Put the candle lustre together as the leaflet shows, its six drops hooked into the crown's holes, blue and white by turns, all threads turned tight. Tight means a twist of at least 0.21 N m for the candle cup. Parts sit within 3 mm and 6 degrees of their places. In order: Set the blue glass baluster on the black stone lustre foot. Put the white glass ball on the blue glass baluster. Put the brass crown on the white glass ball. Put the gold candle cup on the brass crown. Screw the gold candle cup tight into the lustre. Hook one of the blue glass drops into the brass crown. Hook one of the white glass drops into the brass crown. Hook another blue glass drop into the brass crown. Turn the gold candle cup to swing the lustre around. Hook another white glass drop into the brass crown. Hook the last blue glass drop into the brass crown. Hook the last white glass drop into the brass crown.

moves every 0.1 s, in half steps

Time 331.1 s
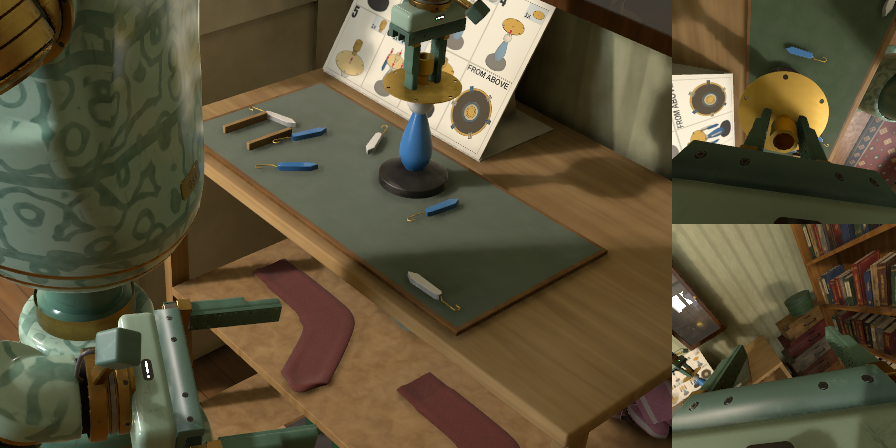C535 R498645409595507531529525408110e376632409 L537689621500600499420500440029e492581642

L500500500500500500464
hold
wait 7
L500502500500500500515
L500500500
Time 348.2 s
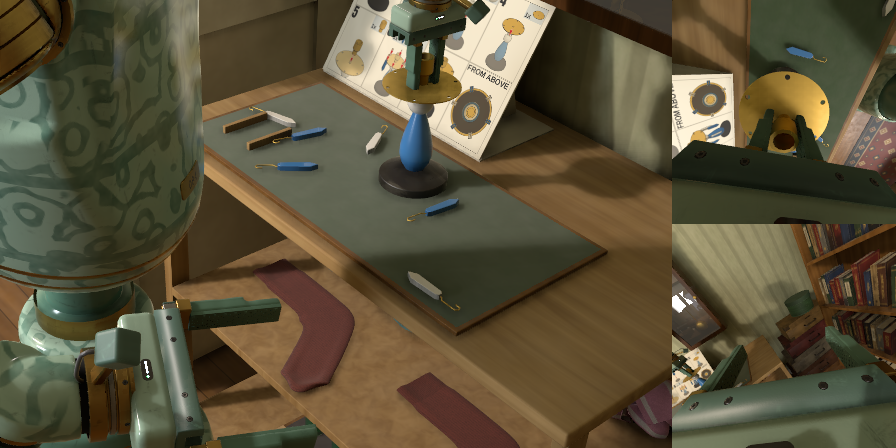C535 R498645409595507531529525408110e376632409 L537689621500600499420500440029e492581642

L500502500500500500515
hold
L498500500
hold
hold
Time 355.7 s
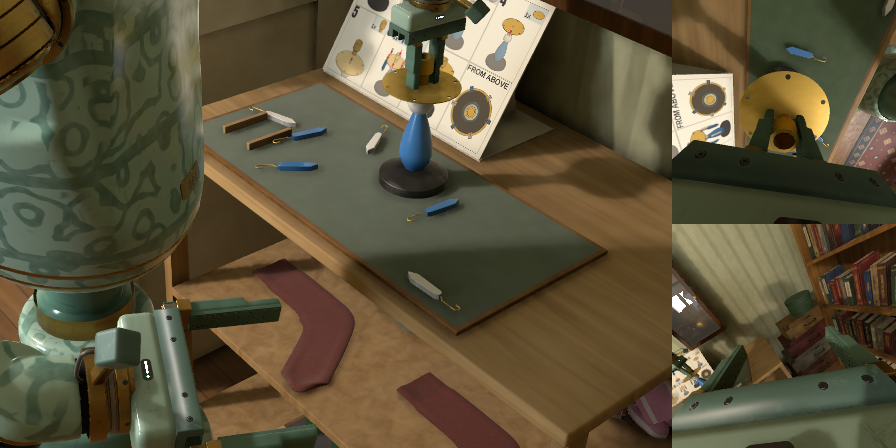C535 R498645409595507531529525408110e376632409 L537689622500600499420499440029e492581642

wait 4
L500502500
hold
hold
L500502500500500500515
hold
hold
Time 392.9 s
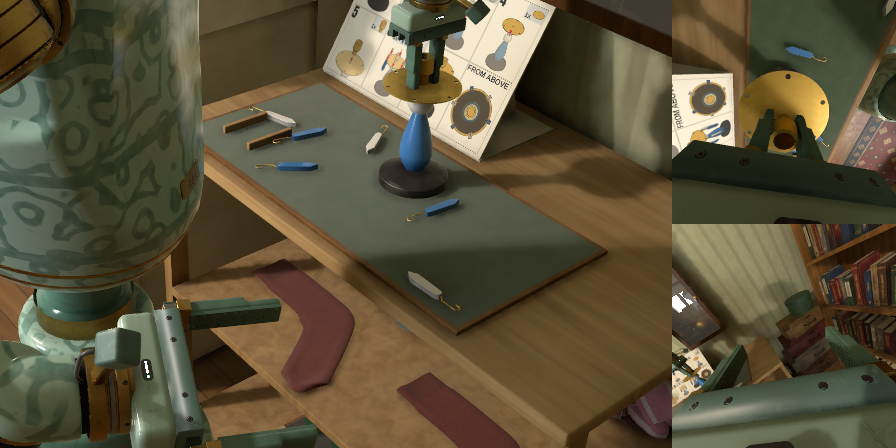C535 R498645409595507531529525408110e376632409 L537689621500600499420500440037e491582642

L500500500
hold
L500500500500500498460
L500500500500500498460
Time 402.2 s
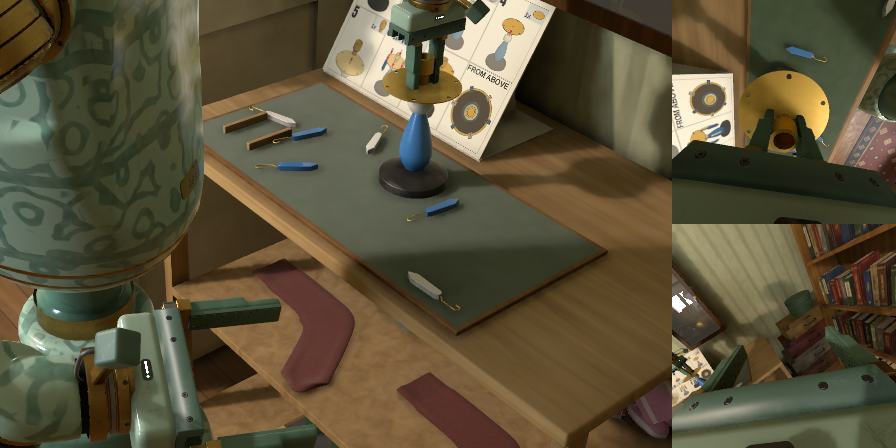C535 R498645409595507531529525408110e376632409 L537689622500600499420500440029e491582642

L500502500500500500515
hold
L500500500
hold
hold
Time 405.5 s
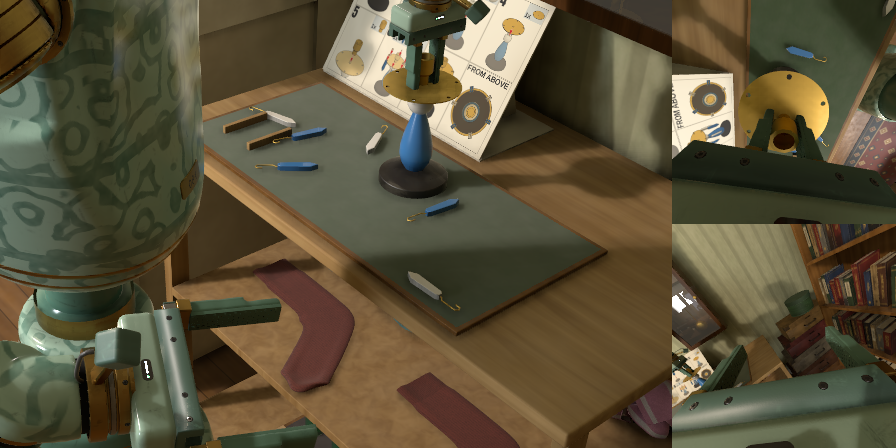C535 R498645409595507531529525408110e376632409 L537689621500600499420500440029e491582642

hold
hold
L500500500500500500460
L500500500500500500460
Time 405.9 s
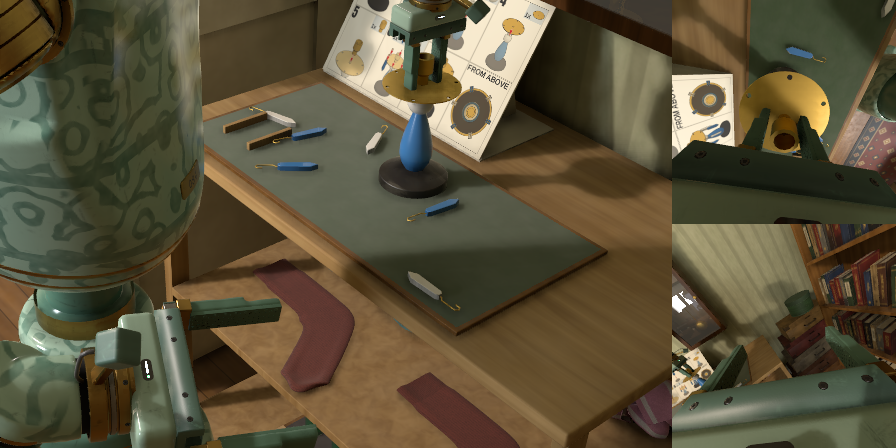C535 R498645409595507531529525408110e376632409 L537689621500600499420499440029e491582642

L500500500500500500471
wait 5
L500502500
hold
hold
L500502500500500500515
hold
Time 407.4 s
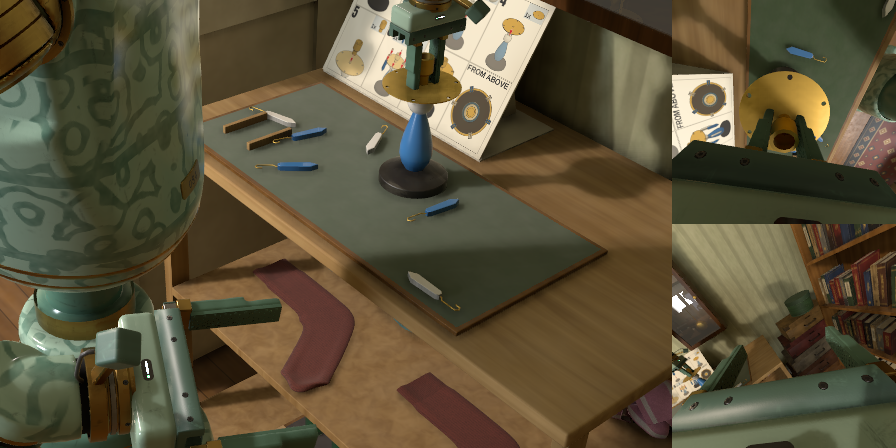C535 R498645409595507531529525408110e376632409 L537689621500600499420499440029e491582642

L500500500500500500471
L500500500
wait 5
L500502500
hold
hold
L500502500500500500515
hold
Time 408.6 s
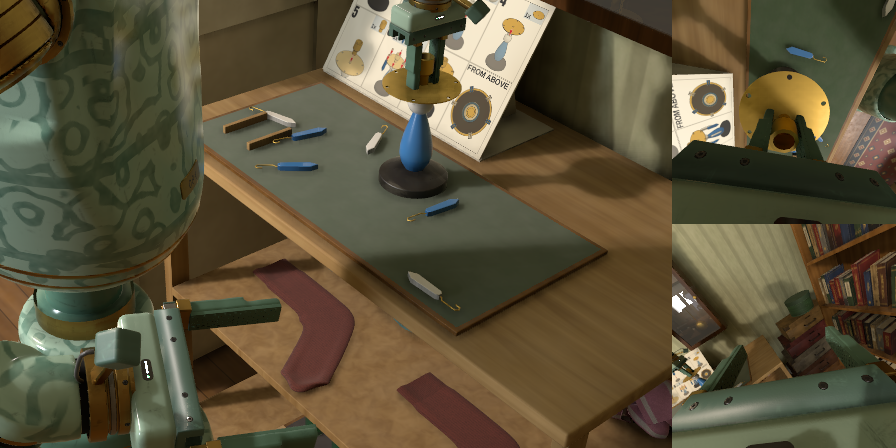C535 R498645409595507531529525408110e376632409 L537689621500600499420500440037e491582642

L500500500
hold
hold
L498500500500500500460
L498500500500500500460
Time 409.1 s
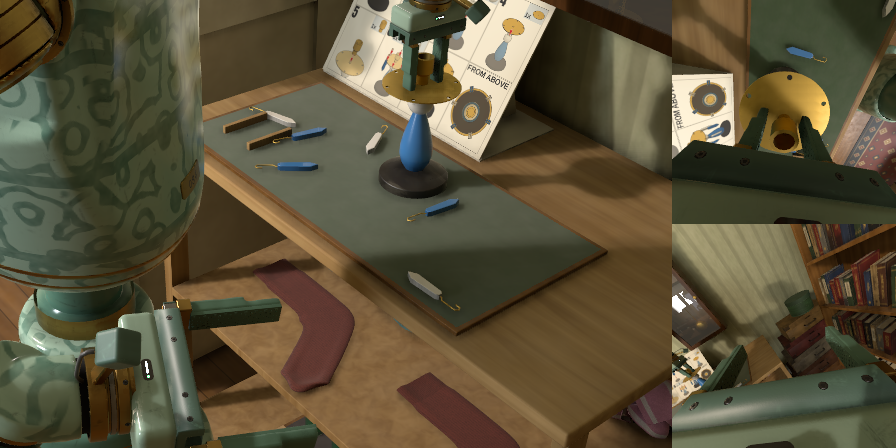C535 R498645409595507531529525408110e376632409 L537689621500600499420500440039e491582642

L500500500500500500461
hold
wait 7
L500502500500500500515
L500500500
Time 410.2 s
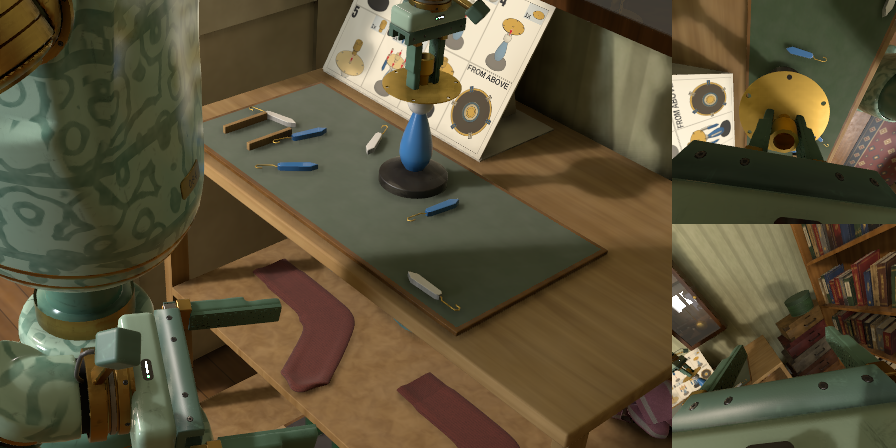C535 R498645409595507531529525408110e376632409 L537689621500600499420500440034e492582642

hold
hold
hold
L498500500500500500460
L498500500500500500460
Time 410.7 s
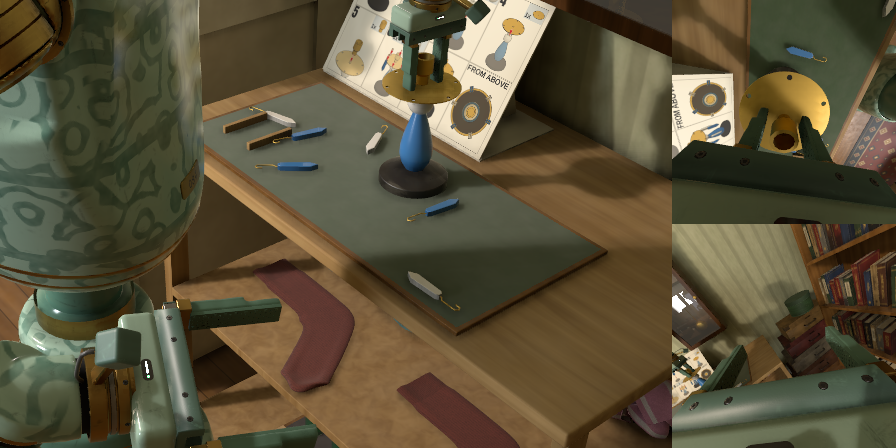C535 R498645409595507531529525408110e376632409 L537689621500600499420500440039e492581642

L500500500500500500461
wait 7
L500502500
hold
hold
L500502500500500500515
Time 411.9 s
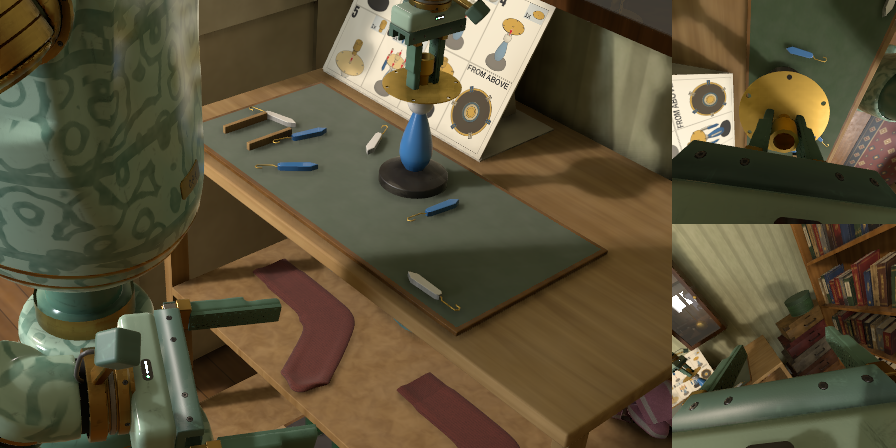C535 R498645409595507531529525408110e376632409 L537689621500600499420500440032e492581642

L500500500
hold
hold
L498500500500500500460
L498500500500500500460
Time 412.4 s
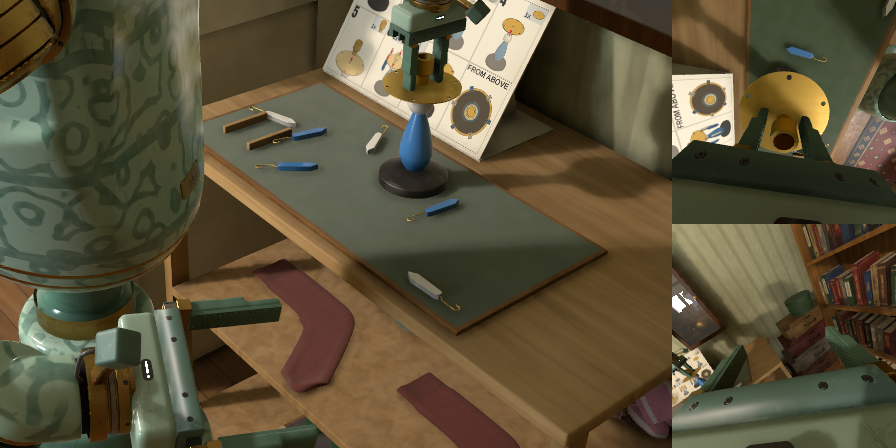C535 R498645409595507531529525408110e376632409 L537689621500600499420500440036e492581642

L500500500500500500465
hold
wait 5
L500502500500500500515
hold
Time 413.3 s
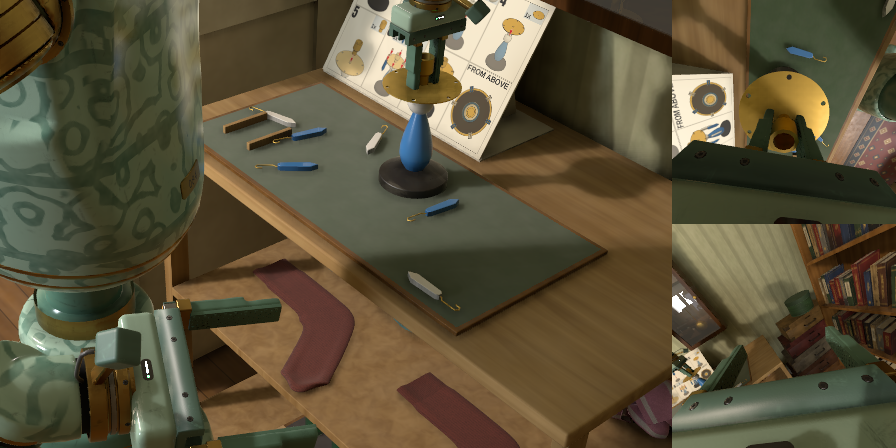C535 R498645409595507531529525408110e376632409 L537689621500600499420500440037e492581642

L500500500
hold
L498500502498500498460
L498500500498500498460
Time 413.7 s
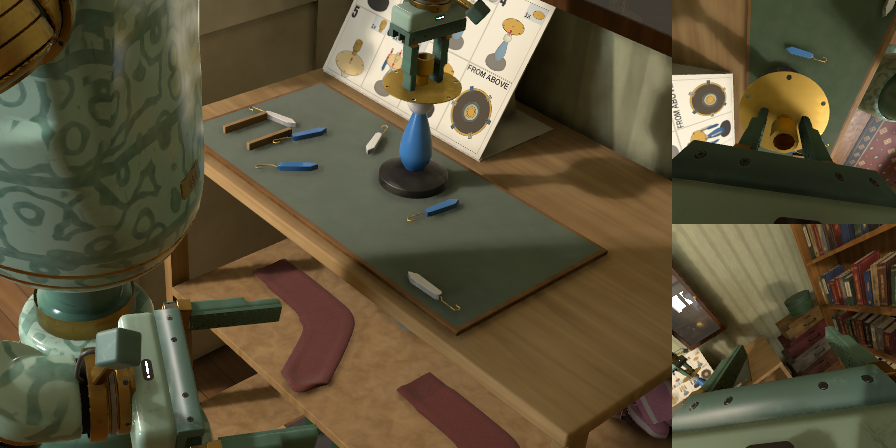C535 R498645409595507531529525408110e376632409 L537689621500600499420500440036e491582642

L500500500500500500464
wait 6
L500502500
hold
hold
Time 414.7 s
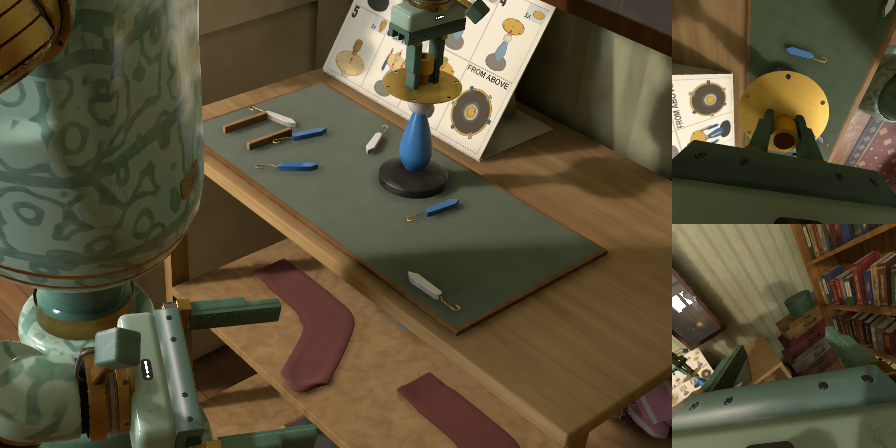C535 R498645409595507531529525408110e376632409 L537689621500600499420500440029e491582642

L500502500500500500515
L500500500
hold
hold
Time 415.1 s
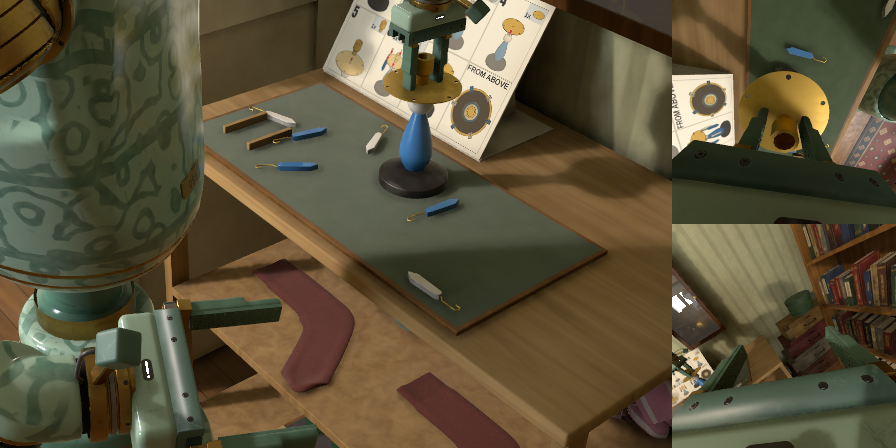C535 R498645409595507531529525408110e376632409 L537689621500600499420500440044e491582642

L498500500500500500460
L498500500500500500460
L500500500500500500460
L500500500500500500490
L500500500500500500490
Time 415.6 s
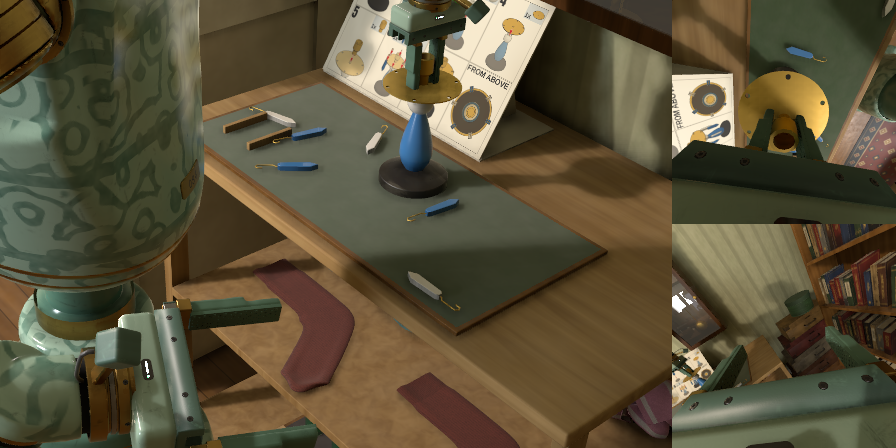C535 R498645409595507531529525408110e376632409 L537689621500600499420500440029e491582642

L500500500500500500490
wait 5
L500502500
hold
hold
L500502500500500500515
hold
hold
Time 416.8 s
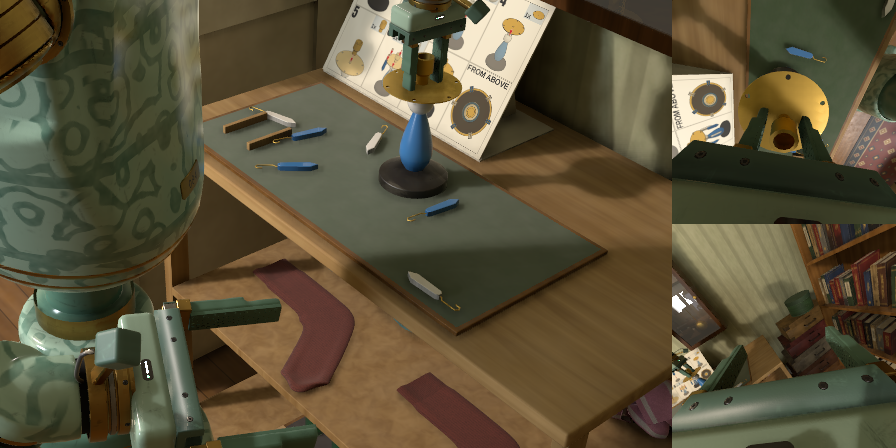C535 R498645409595507531529525408110e376632409 L537689621500600499420500440044e491582642

L500500500
L500500500500500500460
L500500500500500500460
L500500500500500500460
L498500500500500500490
L498500500500500500490
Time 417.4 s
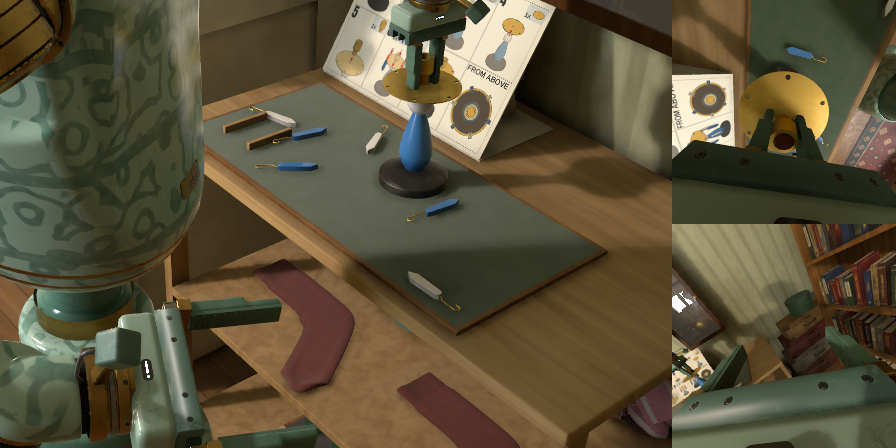C535 R498645409595507531529525408110e376632409 L537689621500600499420500440029e491581642

L500500500500500500490
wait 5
L498502500
hold
hold
L500502500500500500515
hold
L500500502
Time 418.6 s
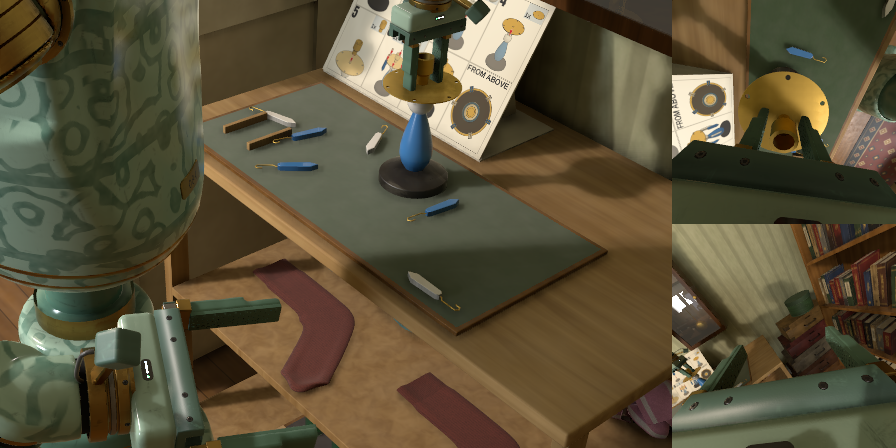C535 R498645409595507531529525408110e376632409 L537689621500600499420500440044e492581642

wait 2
L498500500
L498500500500500500460
L500500500500500500460
L500500500500500500460
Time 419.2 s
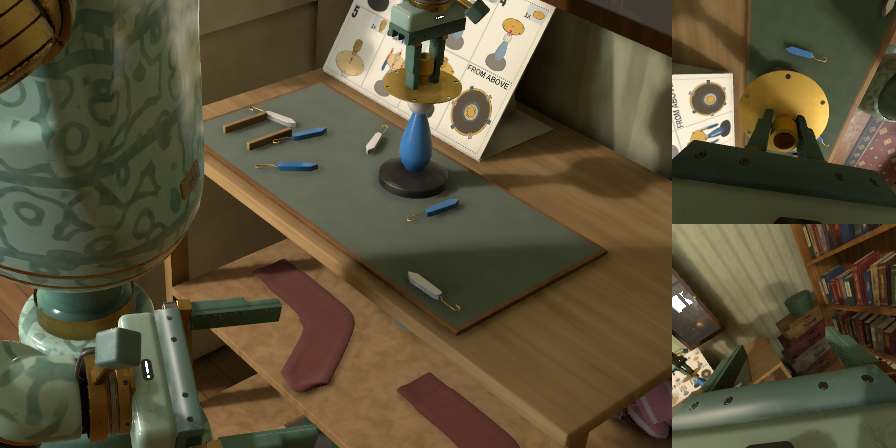C535 R498645409595507531529525408110e376632409 L537689622500600499420500440029e491581642

L500500500500500500490
L500500500500500500490
L500500500500500500490
hold
hold
hold
L500502500
hold
hold
L500502500500500500515
L500500500
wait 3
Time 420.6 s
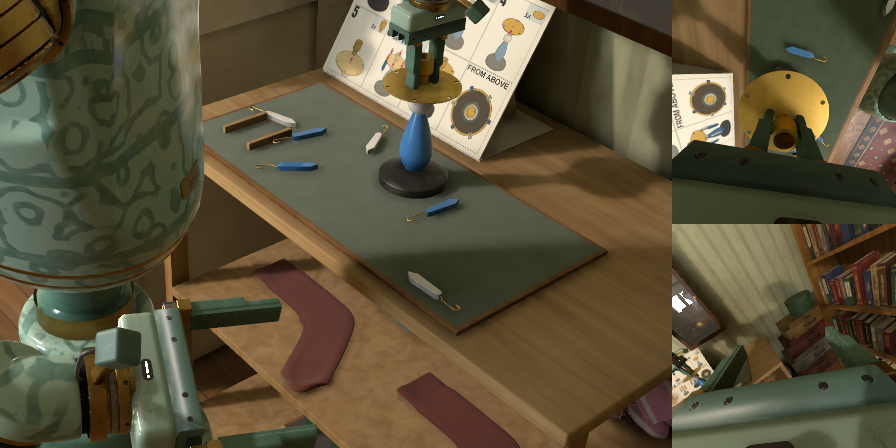C535 R498645409595507531529525408110e376632409 L537689622500600499420500440041e491581642

hold
L500500500500500500460
L500500500500500500460
L500500500500500500460
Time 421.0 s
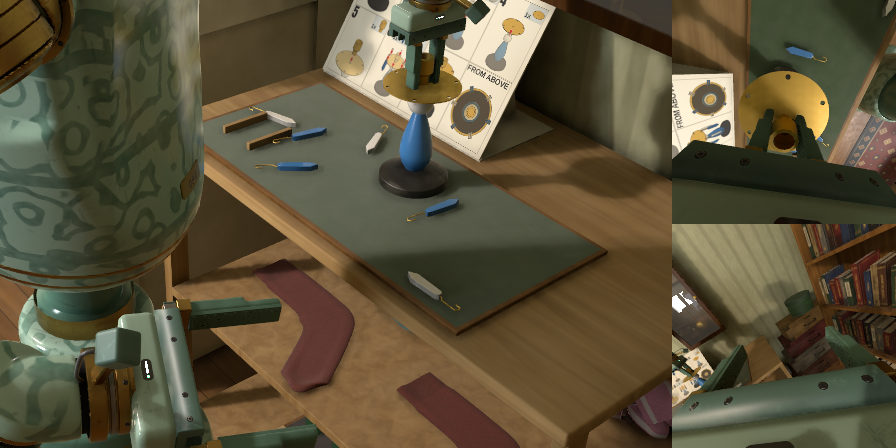C535 R498645409595507531529525408110e376632409 L537689621500600499420500440029e492581642

L500500500500500500490
L500500500500500500490
L500500500500500500490
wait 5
L500502500
hold
hold
L500502500500500500515
hold
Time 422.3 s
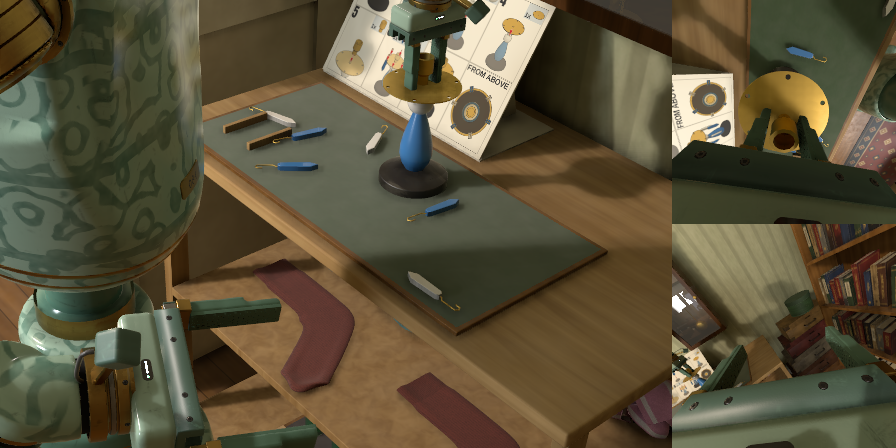C535 R498645409595507531529525408110e376632409 L537689621500600499420500440044e492581642

L500500500
hold
L500500500500500500460
L500500500500500500460
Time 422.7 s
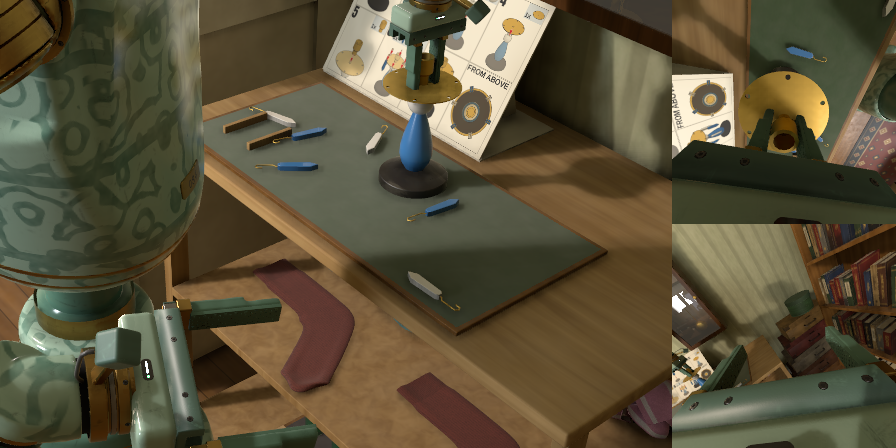C535 R498645409595507531529525408110e376632409 L537689621500600499420500440029e492581642

L498500500500500500470
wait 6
L500502500
hold
hold
hold
L498502500500500500515
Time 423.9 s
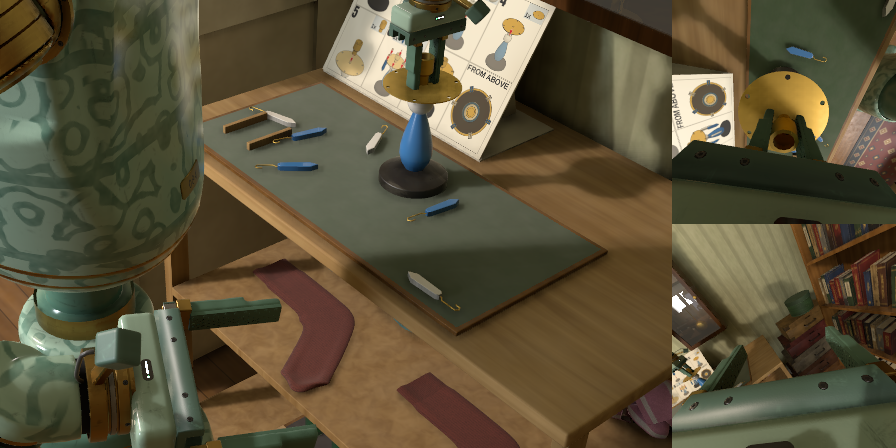C535 R498645409595507531529525408110e376632409 L537689621500600499420500440029e492581642

hold
L500500502
hold
L500500500500500500460
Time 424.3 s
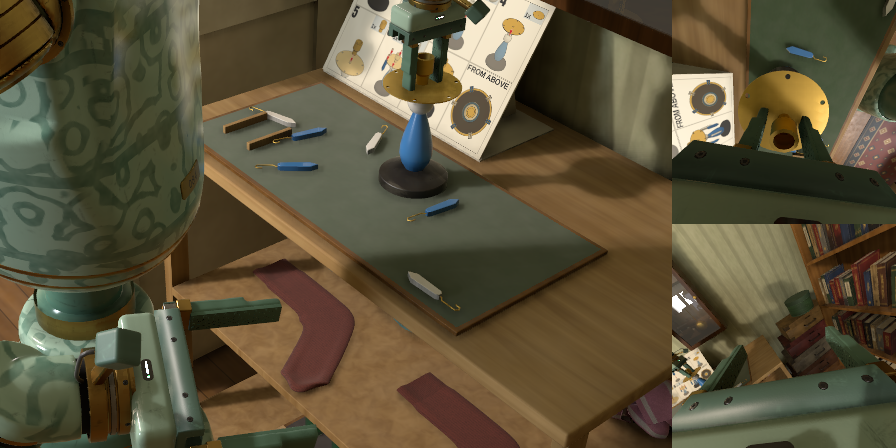C535 R498645409595507531529525408110e376632409 L537689622500600499420500440044e492581642

L500500500500500500460
L500500500500500500461
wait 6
L500502500
hold
hold
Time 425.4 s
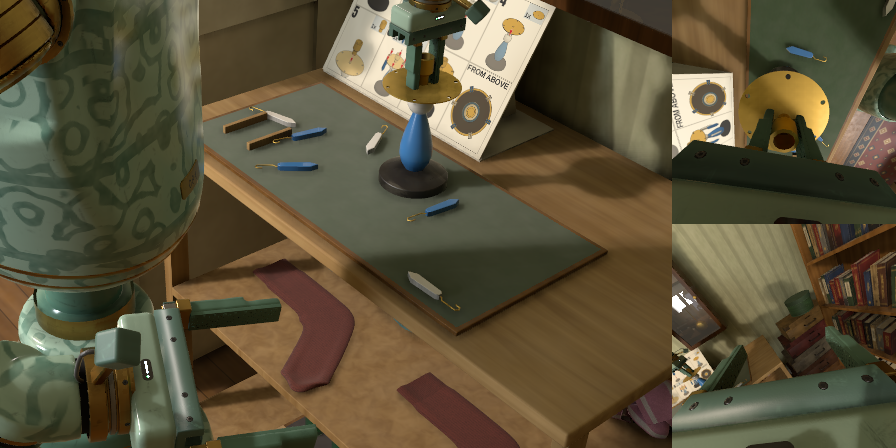C535 R498645409595507531529525408110e376632409 L537689622500600499420500440029e492581642

L500502500500500498515
L500500500
hold
hold
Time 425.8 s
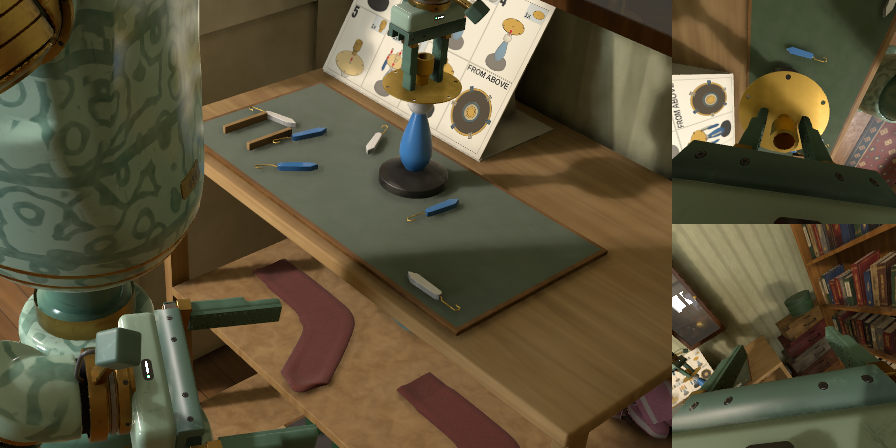C535 R498645409595507531529525408110e376632409 L537689621501600499420500440044e491581642

L500500500500500500460
L500500500500500500460
L500500500500500500461
hold
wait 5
